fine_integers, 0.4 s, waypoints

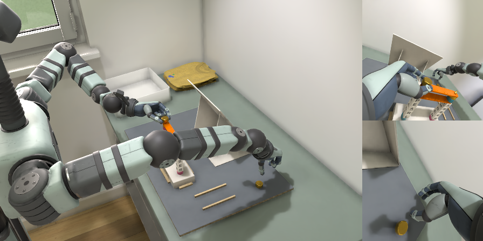R 732 -180 814, 0 0 -100, 96 29 0, 39, tips 12 13 105, 20 65 105, 5 65 105, -8 34 55. L 477 59 951, 23 -95 -21, -97 -23 0, 8, tips 12 -25 104, 13 -55 105, 5 -37 57, -8 -34 50. Base. Camera 187 -862 1629, 29 76 -58, 91 -40 -7
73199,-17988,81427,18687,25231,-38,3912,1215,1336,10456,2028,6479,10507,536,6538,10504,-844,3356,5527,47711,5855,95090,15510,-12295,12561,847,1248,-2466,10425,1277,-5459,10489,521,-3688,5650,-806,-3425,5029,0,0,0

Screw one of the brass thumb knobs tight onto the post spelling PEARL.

73233,-18012,81373,18693,25240,-24,3904,1225,1336,10458,2025,6485,10504,532,6544,10500,-843,3356,5537,47805,5875,95071,14093,-13365,11427,0,1834,-6276,8221,2049,-1707,8222,523,-3691,5392,-805,-3475,4777,3,-13,2
